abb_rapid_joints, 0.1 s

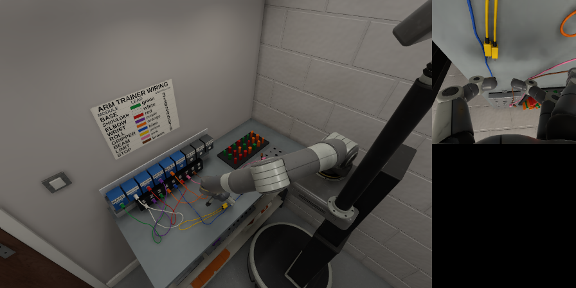R joints -82 73 -41 99 16 54 21, 421 262 58, 5 -50 -86, 99 -5 9, 26, tips 0 -26 158, 30 125 157, 0 24 160, -30 123 159. Torso joints 964. Base. Camera -53 759 1084, 56 -49 -67, -68 -74 -2
MoveAbsJ [-82.1,72.9,-41.5,98.9,15.7,53.6,21.3], vmax, fine, tool0;
g_MoveTo 25.8;
Set_thumb [0.0,-25.5,158.0];
Set_index [30.3,124.6,156.8];
Set_middle [0.0,23.6,160.0];
Set_ring [-30.3,122.6,158.9];
Set_torso [964.5];
Set_base [0.0,0.0,0.0];

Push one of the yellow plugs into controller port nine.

MoveAbsJ [-80.9,74.6,-40.9,97.7,17.1,55.3,23.7], vmax, fine, tool0;
g_MoveTo 25.5;
Set_thumb [0.0,-25.4,158.1];
Set_index [30.3,124.5,156.8];
Set_middle [0.0,23.4,159.9];
Set_ring [-30.3,124.7,157.0];
Set_base [0.1,0.0,0.0];
